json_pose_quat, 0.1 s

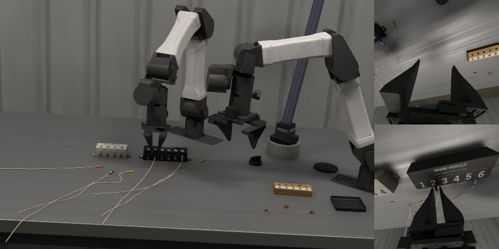R 339 -243 32, 21 15 -97, -59 80 0, 13. L 268 2 116, 3 -4 -100, -3 100 -4, 75. Camera 1677 798 699, -78 -54 -32, -59 81 6
{"right": {"position": [0.339, -0.243, 0.032], "rotation": [0.125, -0.310, 0.942, 0.041], "gripper": 0.013}, "left": {"position": [0.268, 0.002, 0.116], "rotation": [0.014, -0.015, 1.000, -0.022], "gripper": 0.075}}

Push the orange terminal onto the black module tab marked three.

{"right": {"position": [0.340, -0.242, 0.037], "rotation": [0.124, -0.309, 0.942, 0.041], "gripper": 0.019}}
